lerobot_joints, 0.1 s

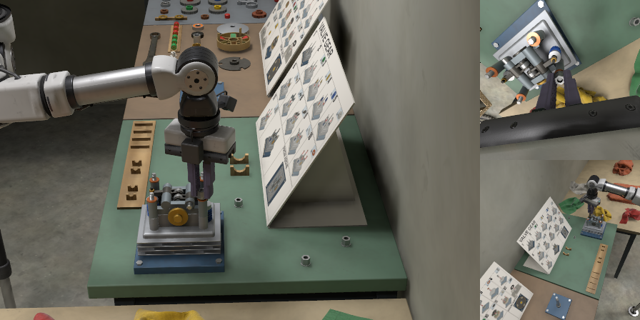R joints 79 102 -83 77 -80 99 -70, 695 -376 142, 0 0 -100, 94 -35 0, 13. Torso joints 584. Base. Camera 749 -1532 890, 1 86 -51, 100 -2 -1
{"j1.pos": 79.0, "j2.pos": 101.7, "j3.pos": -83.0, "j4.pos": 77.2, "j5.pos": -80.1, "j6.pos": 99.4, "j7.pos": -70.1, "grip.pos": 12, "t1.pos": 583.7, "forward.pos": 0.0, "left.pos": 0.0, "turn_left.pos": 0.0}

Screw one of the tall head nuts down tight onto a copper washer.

{"j1.pos": 79.0, "j2.pos": 102.2, "j3.pos": -83.6, "j4.pos": 77.0, "j5.pos": -79.5, "j6.pos": 99.0, "j7.pos": -42.7, "grip.pos": 0, "t1.pos": 583.7, "forward.pos": -0.1, "left.pos": 0.0, "turn_left.pos": 0.0}
